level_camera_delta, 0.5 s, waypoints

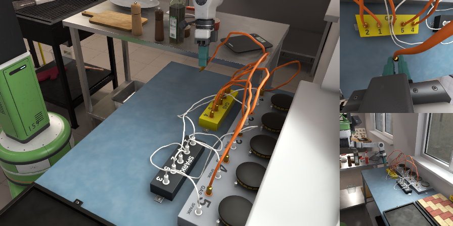R 128 538 1004, 1 96 -27, -33 -25 -91, 13. Base. Camera 721, 0 61 79, 100 -1 0

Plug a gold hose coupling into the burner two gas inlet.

R618502488495518467487 B500500500
